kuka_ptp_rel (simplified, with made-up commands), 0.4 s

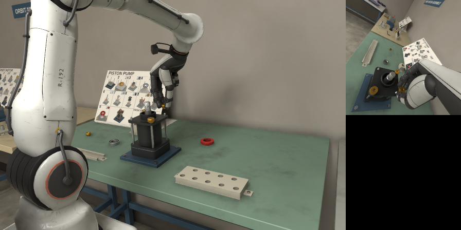R joints 8 8 99 18 76 -107, 592 62 197, 1 0 -100, 45 89 0, 14, tips 21 48 176, 34 82 178, 8 85 178, -14 60 80, -31 59 72. Torso joints 406. Base. Camera -225 -462 432, 82 49 -28, 50 -86 -5

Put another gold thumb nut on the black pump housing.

PTP_REL {A1 0.06, A2 -0.44, A3 1.21, A4 0.47, A5 -0.69, A6 -0.35}
GRIP(0.1)
